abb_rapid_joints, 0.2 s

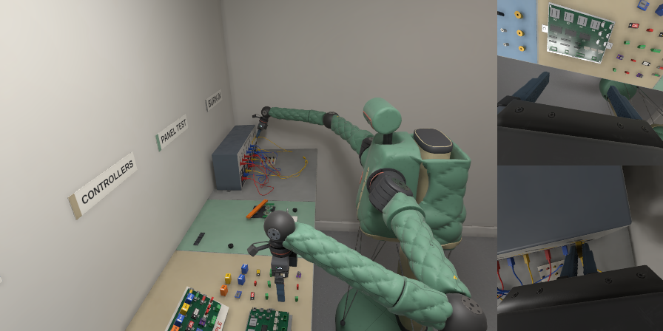R joints 100 71 -97 57 98 -69 -16, 843 -906 184, 43 0 -90, 0 -100 0, 11. L joints 121 103 -97 116 -86 114 -165, 457 698 256, 0 0 -100, 0 -100 0, 110. Torso joints 578. Base. Camera 337 1439 987, 23 -89 -40, -97 -21 -10
T_ROB_R: MoveAbsJ [99.9,71.3,-96.6,56.7,97.7,-69.3,-15.5], vmax, fine, tool0;
T_ROB_R: g_MoveTo 10.7;
T_ROB_L: MoveAbsJ [120.8,102.6,-96.9,116.0,-85.6,113.7,-165.2], vmax, fine, tool0;
T_ROB_L: g_MoveTo 110.0;
Set_torso [578.5];
Set_base [0.0,0.0,0.0];

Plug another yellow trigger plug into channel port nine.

T_ROB_R: MoveAbsJ [99.9,71.6,-96.5,57.1,97.5,-69.1,-15.6], vmax, fine, tool0;
T_ROB_R: g_MoveTo 0.0;
T_ROB_L: MoveAbsJ [120.9,102.8,-96.8,116.2,-85.6,113.8,-165.2], vmax, fine, tool0;
